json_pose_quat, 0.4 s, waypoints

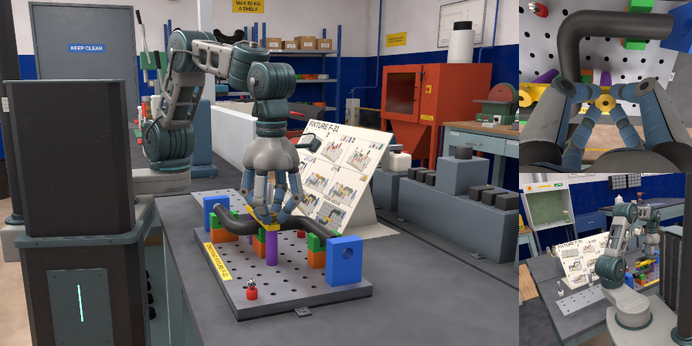R -258 -404 133, 0 1 -100, -88 48 0, 22, tips 0 -21 157, 21 0 157, 0 20 157, -20 0 157. Base. Camera -1079 -319 401, 97 -7 -22, -8 -100 -1
{"arm": {"position": [-0.258, -0.404, 0.133], "rotation": [0.004, -0.511, 0.859, 0.001], "gripper": 0.022, "thumb": [0.000, -0.021, 0.157], "index": [0.021, 0.000, 0.157], "middle": [0.000, 0.020, 0.157], "ring": [-0.020, 0.000, 0.157]}, "base": [0.000, 0.000, 0.000]}

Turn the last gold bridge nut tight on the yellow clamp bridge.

{"arm": {"position": [-0.257, -0.406, 0.135], "rotation": [0.003, -0.080, 0.997, 0.002], "gripper": 0.008, "thumb": [0.000, -0.008, 0.151], "index": [0.001, -0.001, 0.147], "middle": [0.001, 0.004, 0.148], "ring": [-0.002, -0.001, 0.147]}}
